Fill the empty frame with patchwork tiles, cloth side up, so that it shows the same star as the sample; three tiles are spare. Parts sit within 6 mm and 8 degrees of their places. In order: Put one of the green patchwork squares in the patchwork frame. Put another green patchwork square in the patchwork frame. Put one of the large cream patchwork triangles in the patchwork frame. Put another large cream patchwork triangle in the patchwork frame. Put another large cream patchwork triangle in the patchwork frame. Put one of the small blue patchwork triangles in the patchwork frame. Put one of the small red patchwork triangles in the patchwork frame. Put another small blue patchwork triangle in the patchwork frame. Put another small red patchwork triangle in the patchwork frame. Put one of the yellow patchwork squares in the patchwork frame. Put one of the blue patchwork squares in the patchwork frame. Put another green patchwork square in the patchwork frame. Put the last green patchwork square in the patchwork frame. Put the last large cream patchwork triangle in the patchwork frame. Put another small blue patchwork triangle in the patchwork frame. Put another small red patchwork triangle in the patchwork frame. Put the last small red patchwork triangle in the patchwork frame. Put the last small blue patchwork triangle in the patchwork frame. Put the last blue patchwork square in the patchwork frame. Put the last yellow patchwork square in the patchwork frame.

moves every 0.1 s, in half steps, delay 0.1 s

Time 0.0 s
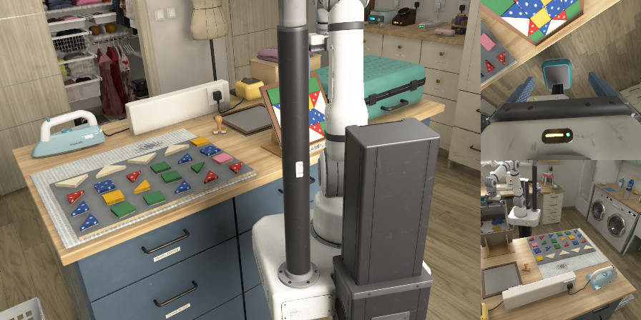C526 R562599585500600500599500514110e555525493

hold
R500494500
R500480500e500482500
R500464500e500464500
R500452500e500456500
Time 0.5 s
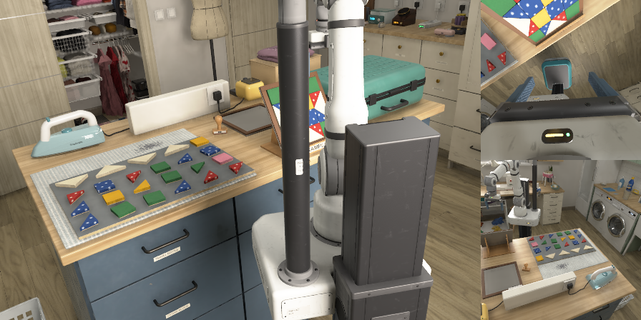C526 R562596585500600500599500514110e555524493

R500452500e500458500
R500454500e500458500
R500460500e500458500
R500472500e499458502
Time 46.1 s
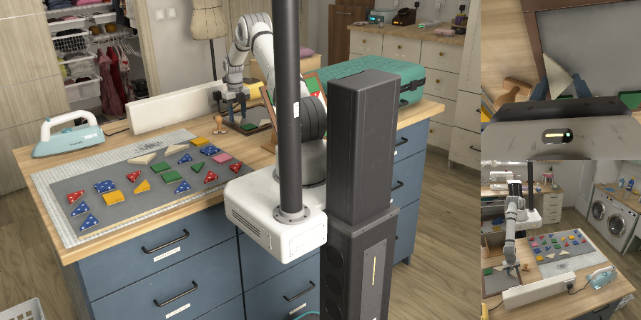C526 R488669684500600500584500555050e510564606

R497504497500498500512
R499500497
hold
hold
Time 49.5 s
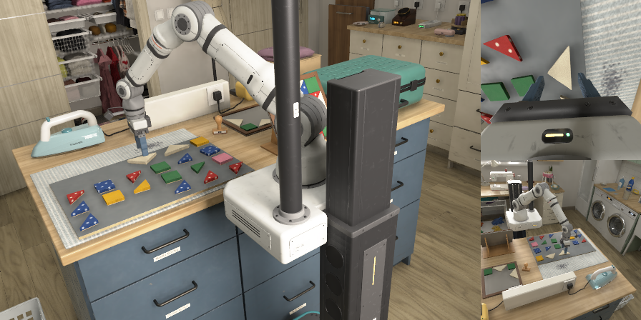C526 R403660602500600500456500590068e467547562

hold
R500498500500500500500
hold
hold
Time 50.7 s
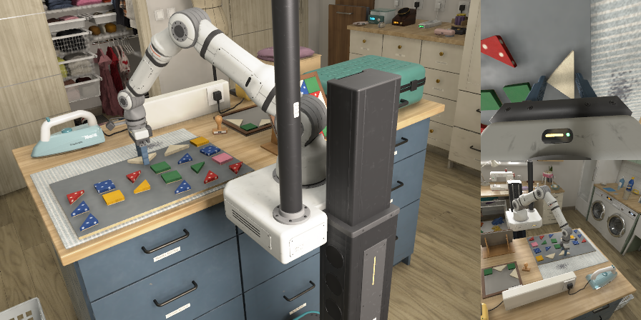C526 R403669602500600500455500589055e464551563

hold
R500500500
hold
hold
R500484500
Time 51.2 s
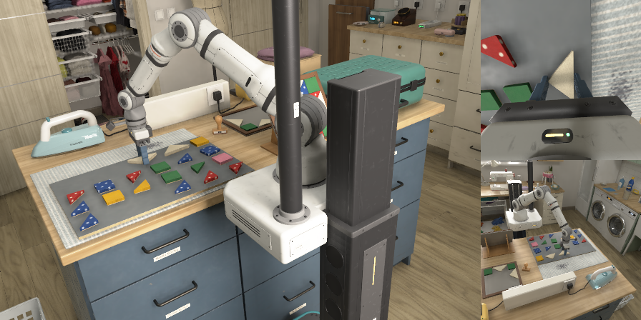C526 R403669602500600500455500589050e464551563

R505466504500502500500
R524454521500508500500
R549450543500518500500
R575454565500528500500
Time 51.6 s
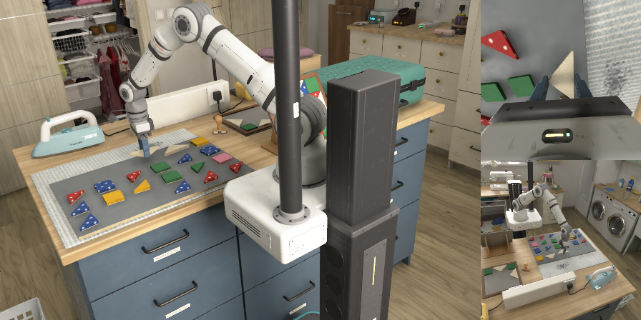C526 R406662605500600500458500591050e467547563

R591460579500532500500
R597464585500534500500
R599466586501536498500
R599468586501536498500
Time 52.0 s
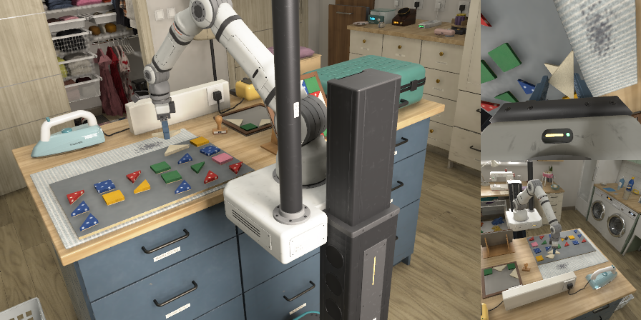C526 R426653622499600500482500598050e479540569

R599470586500534500500
R599470586500534500500
R599470586501534498500
R598474588501536498500
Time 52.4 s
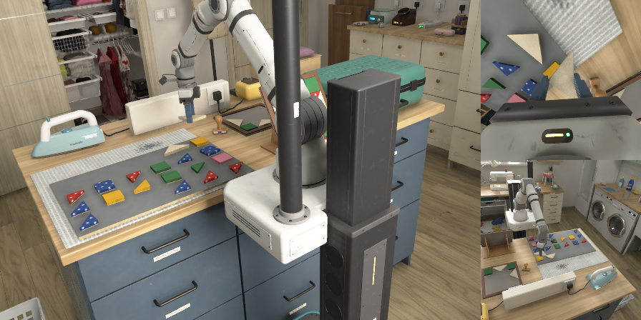C526 R448647641499600499509501600050e492537576

R598480588501536498500
R600488588500534500500
R600496588500534500500
R600504588501536498500
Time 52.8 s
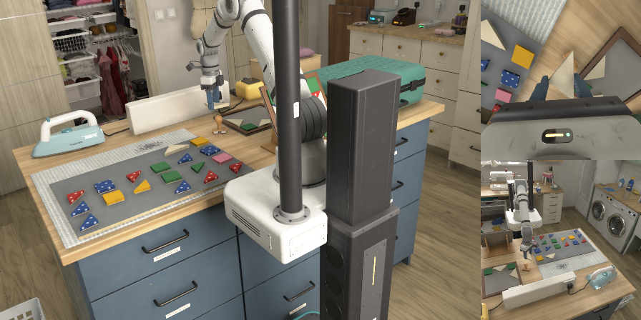C526 R469643660499600499534501594050e502539585

R598510588503536499500
R598518588503536499500
R598524588500536500500
R599530586500538500500
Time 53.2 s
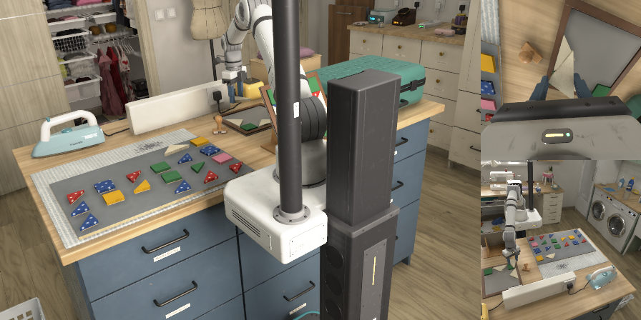C526 R491646680500600500559500581050e512547596

R595534585501538498500
R591534579503534499500
R581532571502530501500
R559524550502522501500
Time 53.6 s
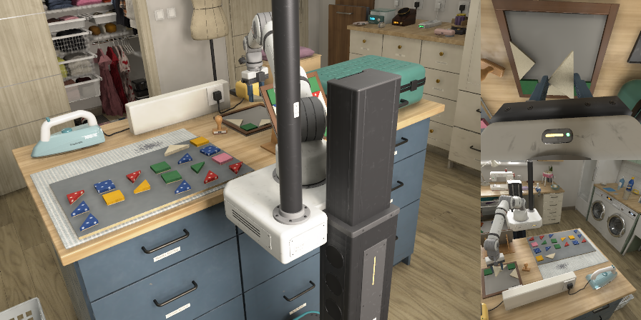C526 R509652696500600499576500564050e521564608

R536516532501514498500
R514504514501506498500
hold
R500498500
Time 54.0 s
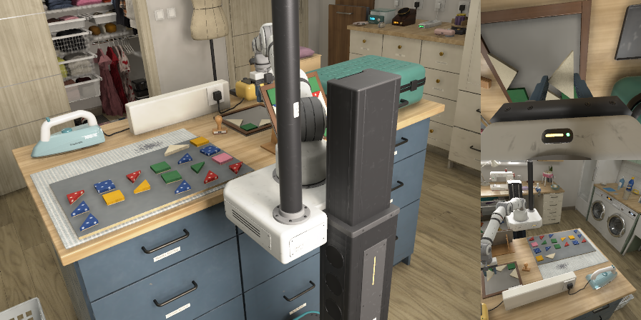C526 R518656704500600500584500555050e526575614

hold
R500502500
R505512504
R513524507
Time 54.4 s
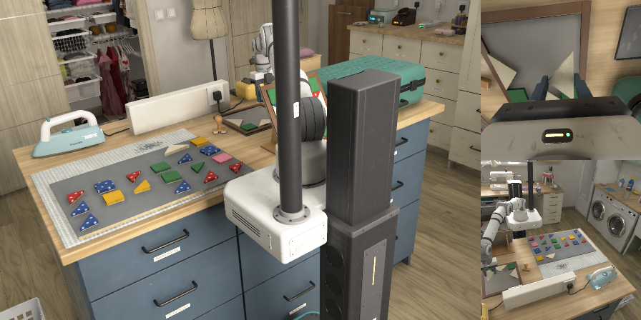C526 R518656704500600500583500555050e526575614

R516536510
R516540510
R512542508
R509540505
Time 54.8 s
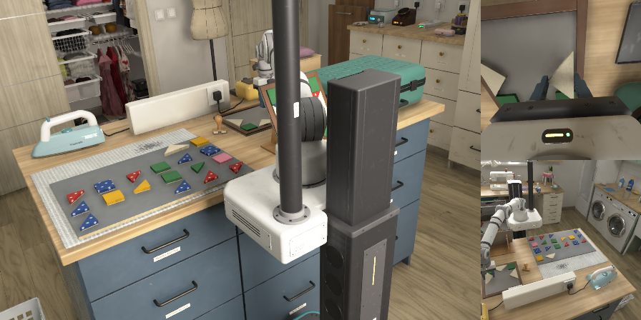C526 R521664706500600500583500555050e527581616

R505532504
R502522501
R502512501
R504504501502500501512
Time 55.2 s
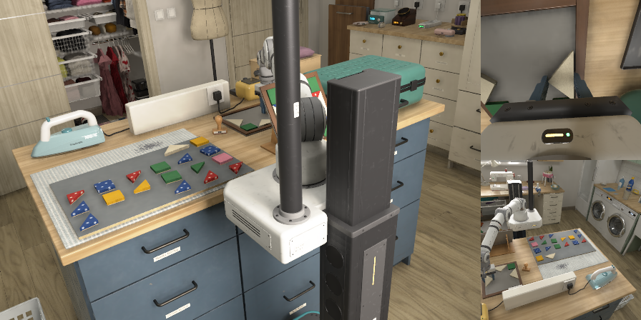C526 R522671707500600500583500555050e528586617

R504500501
hold
hold
hold
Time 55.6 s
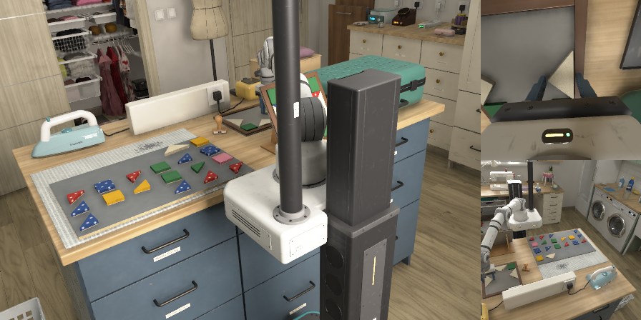C526 R523671707500600501583500555062e528586617

hold
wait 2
R500484500
R499466496
R488454479500502500500
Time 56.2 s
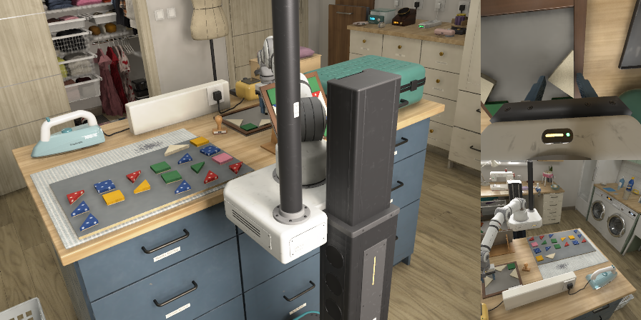C526 R523669707500600500583500555062e528586617

R471454456500506500490
R450464425500508500500
R436476399498510499500
R430486386498512499500
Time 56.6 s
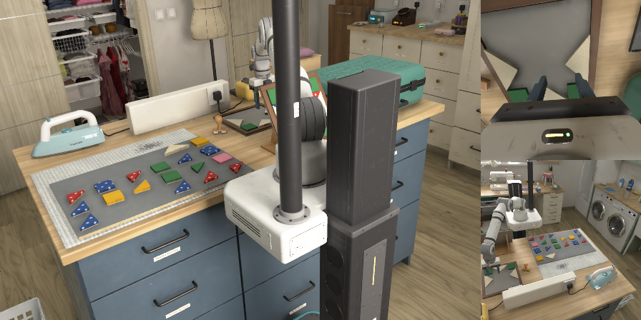C526 R515661695500600501586500551052e525568611

R426492385500512500500
R425494387499512502500
R425496387497512501500
R425498387498512499500
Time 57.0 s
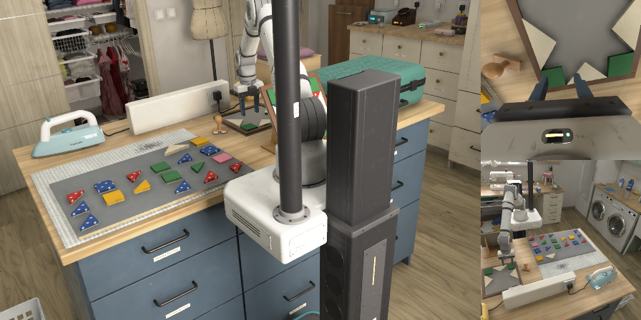C526 R499659670500600501590500543052e517547597

R424498386498510499500
R423498388497510501500
R424500391497510501500
R422500390500510500500
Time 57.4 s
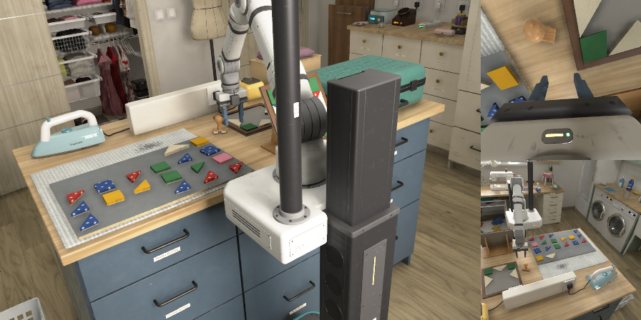C526 R483658646500600500593500536052e509536584

R420498389500510500500
R422498390498510499500
R422500392497510501500
R421500394499510502500
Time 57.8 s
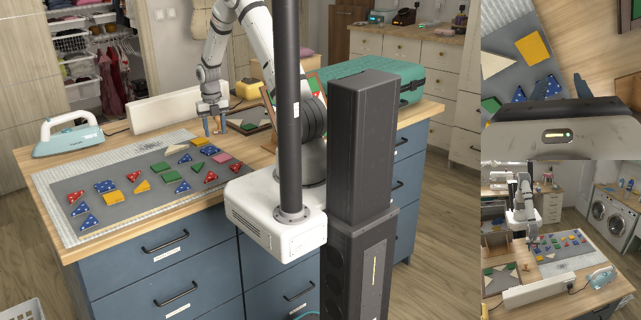C526 R466658621501600500596499528052e501529572

R420500391500510500500
R420500389498510499500
R420500391499510502500
R421500394499510502500
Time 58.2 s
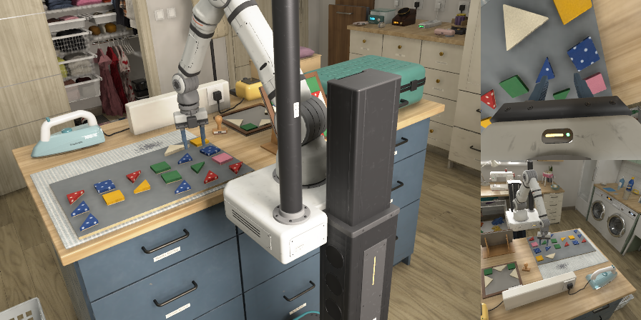C526 R448658597501600500598499521052e492526560

R422502392497510501500
R420502391497510501500
R420502391500510500500
R420502391500510500500
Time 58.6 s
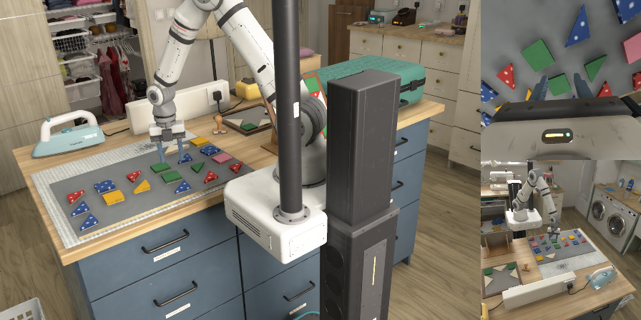C526 R431659573500600500599500513052e484526548

R420502391497510501500
R417502392497510501500
R420502391500510500500
R418502390500512500500
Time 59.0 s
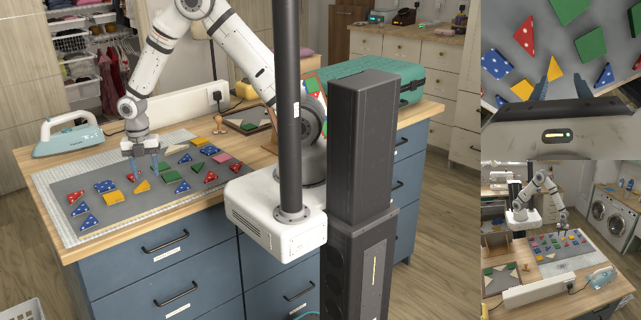C526 R414659549500600500600500505052e474529536

R420502391499512502500
R419502393499510502500
R422504392497510501500
R424504397497510501500
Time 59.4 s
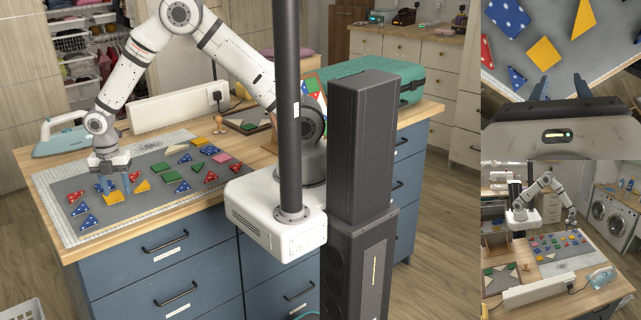C526 R397660525500600501600500497052e466535523

R433502408500508500500
R451502434500506500500
R470502460
R487500483
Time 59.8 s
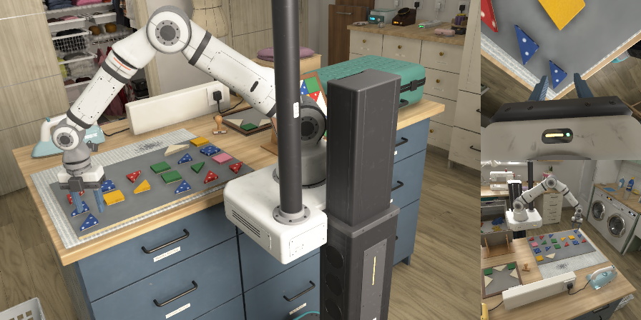C526 R385660508501600501600499491052e458543514

hold
hold
hold
hold
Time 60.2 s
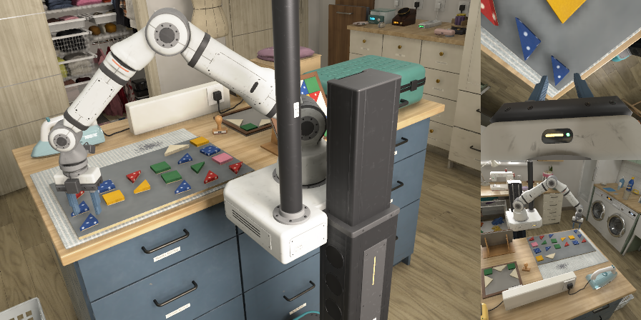C526 R384660506500600500600500491052e457544512

R501514503
R502530505
R501538503
R500536500500500500481
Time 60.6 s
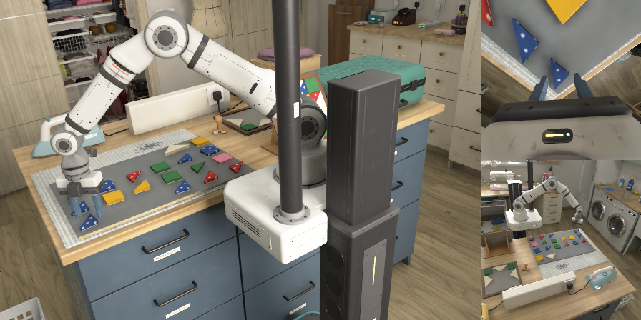C526 R384665507500600500600500491052e456545513

R500522500
R500508500
R502502501
hold
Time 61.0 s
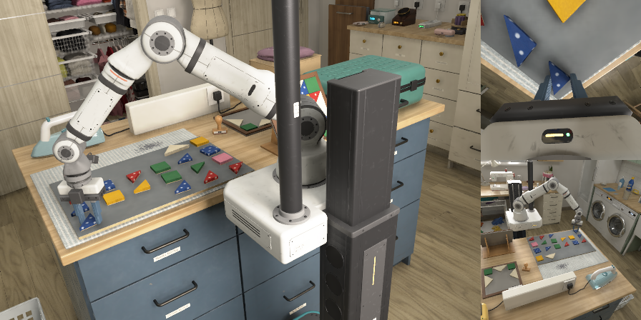C526 R384669507500600500600500491037e454548512

hold
R500500500500500500496
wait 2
R500484500
R504468506
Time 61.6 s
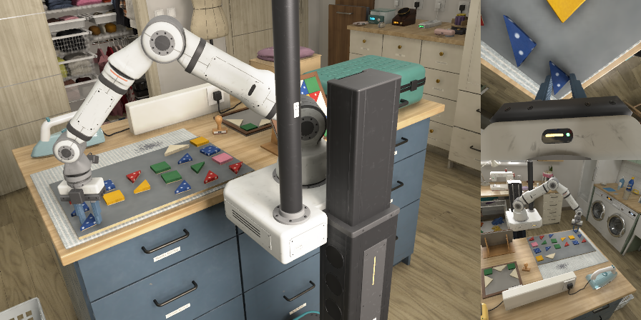C526 R384669507500600500600500491035e454548512

R522460529500508500500
R540460554500516500500
R561470581500522500500
R575480599500526500500
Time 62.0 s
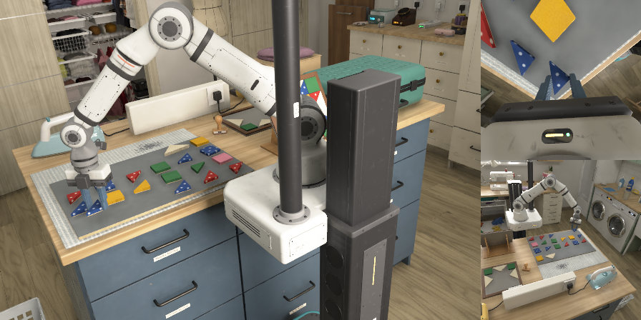C526 R390660515500600500599500483035e459541516

R581488607500530500500
R580490609500530500500
R582494610500528500500
R582496610501528498500
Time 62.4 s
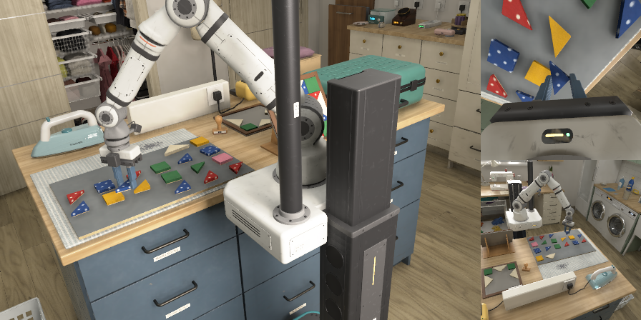C526 R407658539499600500593500462035e470532528

R580496609501528498500
R580498609501528498500
R580498609503528499500
R580498609503528499500
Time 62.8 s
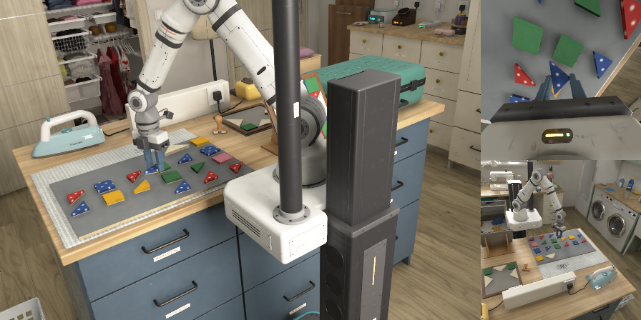C526 R425657563500600499582500443035e479527539

R580498609500528500500
R580498609500528500500
R582498610501528498500
R580498609503528499500
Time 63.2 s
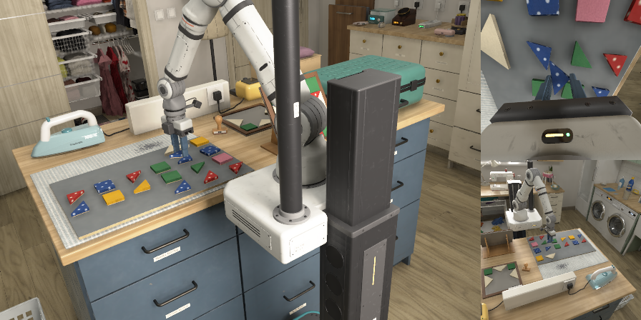C526 R443657586499600499569500427035e488525551

R580498611503528499500
R580498611501528498500
R580498611501528498500
R580498611501528498500
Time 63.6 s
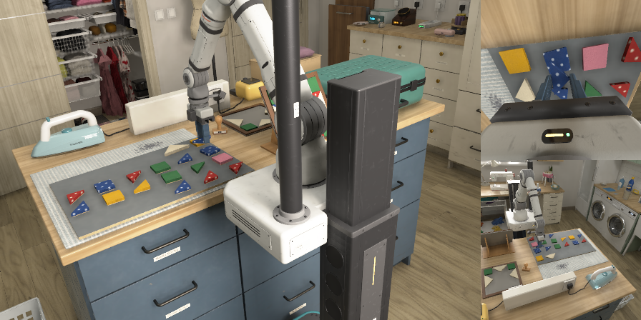C526 R460656610500600499551500414035e497525563

R580500611502526501500
R579500613502526501500
R581500613501528498500
R579498613501528498500
